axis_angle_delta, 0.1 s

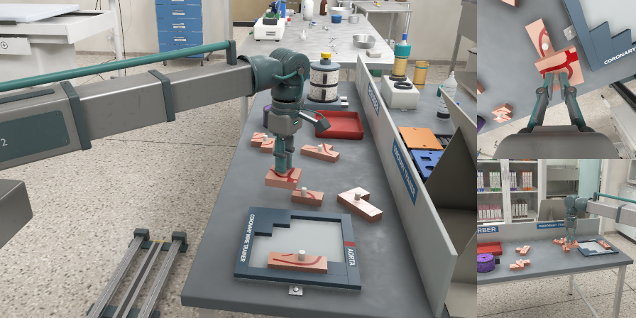R 640 447 94, 0 0 -100, -49 -87 0, 12. Base. Camera 666 -429 537, -13 89 -44, 99 15 -1

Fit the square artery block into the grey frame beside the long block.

position: 2.1 -5.2 0.0; rotation: 0.00 0.00 1.00 25.5; gripper: 0.0
base: 0.0 0.0 0.0
